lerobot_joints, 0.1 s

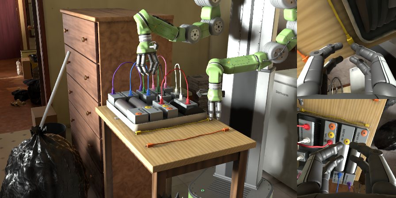R joints 20 -16 83 45 72 -149 62, 488 -298 260, 5 17 -98, 96 -28 0, 14, tips 18 -15 146, 18 15 147, -18 15 147, -18 -15 147. L joints -47 -36 67 52 32 -104 111, 288 -28 30, -3 4 -100, -86 -51 1, 17, tips 18 16 147, 18 -16 147, -18 -16 146, -18 16 146. Torso joints 809. Base. Camera 1769 576 636, -78 -54 -31, -57 82 0
{"right_j1.pos": 19.9, "right_j2.pos": -15.6, "right_j3.pos": 83.2, "right_j4.pos": 45.4, "right_j5.pos": 71.8, "right_j6.pos": -148.6, "right_j7.pos": 61.5, "right_grip.pos": 11, "right_thumb_x.pos": 18.5, "right_thumb_y.pos": -15.2, "right_thumb_z.pos": 146.5, "right_index_x.pos": 18.4, "right_index_y.pos": 14.6, "right_index_z.pos": 146.6, "right_middle_x.pos": -18.4, "right_middle_y.pos": 15.0, "right_middle_z.pos": 146.5, "right_ring_x.pos": -18.4, "right_ring_y.pos": -14.9, "right_ring_z.pos": 146.6, "left_j1.pos": -47.5, "left_j2.pos": -35.7, "left_j3.pos": 66.6, "left_j4.pos": 52.2, "left_j5.pos": 32.3, "left_j6.pos": -103.7, "left_j7.pos": 110.5, "left_grip.pos": 13, "left_thumb_x.pos": 18.1, "left_thumb_y.pos": 16.4, "left_thumb_z.pos": 146.9, "left_index_x.pos": 18.4, "left_index_y.pos": -16.1, "left_index_z.pos": 146.8, "left_middle_x.pos": -18.4, "left_middle_y.pos": -15.5, "left_middle_z.pos": 146.5, "left_ring_x.pos": -18.4, "left_ring_y.pos": 15.6, "left_ring_z.pos": 146.3, "t1.pos": 809.3, "forward.pos": 0.0, "left.pos": 0.0, "turn_left.pos": 0.0}

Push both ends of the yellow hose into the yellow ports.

{"right_j1.pos": 19.8, "right_j2.pos": -15.6, "right_j3.pos": 83.3, "right_j4.pos": 45.3, "right_j5.pos": 71.8, "right_j6.pos": -148.7, "right_j7.pos": 61.7, "right_grip.pos": 11, "right_thumb_x.pos": 18.3, "right_thumb_y.pos": -15.8, "right_thumb_z.pos": 146.1, "right_index_x.pos": 18.4, "right_index_y.pos": 15.2, "right_index_z.pos": 146.9, "right_middle_x.pos": -18.4, "right_middle_y.pos": 15.1, "right_middle_z.pos": 147.0, "right_ring_x.pos": -18.4, "right_ring_y.pos": -15.2, "right_ring_z.pos": 147.3, "left_j1.pos": -45.2, "left_j2.pos": -35.9, "left_j3.pos": 66.3, "left_j4.pos": 52.1, "left_j5.pos": 31.7, "left_j6.pos": -104.1, "left_j7.pos": 108.7, "left_grip.pos": 18, "left_thumb_x.pos": 18.1, "left_thumb_y.pos": 22.8, "left_thumb_z.pos": 148.4, "left_index_x.pos": 18.4, "left_index_y.pos": -16.2, "left_index_z.pos": 146.1, "left_middle_x.pos": -18.4, "left_middle_y.pos": -15.6, "left_middle_z.pos": 146.3, "left_ring_x.pos": -18.4, "left_ring_y.pos": 15.7, "left_ring_z.pos": 146.1, "t1.pos": 809.0, "forward.pos": 0.1, "left.pos": -0.2, "turn_left.pos": 0.0}
